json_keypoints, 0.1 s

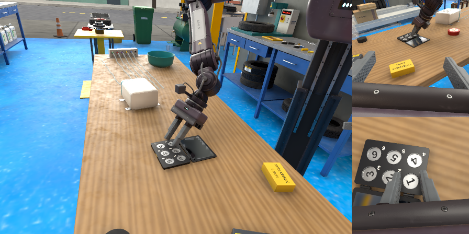R 458 -394 825, 56 -25 -79, -40 -92 0, 29. L 339 67 960, 28 -95 -13, -94 -25 -21, 110. Camera 964 -135 1228, -78 -39 -49, -48 87 7
{"right": {"points": [390.7, -364.2, 919.5, 468.3, -371.4, 825.0, 448.6, -416.6, 825.1]}, "left": {"points": [304.9, 180.9, 975.6, 277.6, 50.4, 946.5, 400.4, 83.4, 973.4]}}

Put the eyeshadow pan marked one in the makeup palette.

{"right": {"points": [391.1, -364.3, 921.1, 471.0, -366.5, 826.6, 446.8, -421.8, 826.7]}, "left": {"points": [304.9, 180.8, 975.5, 277.6, 50.3, 946.5, 400.4, 83.3, 973.5]}}
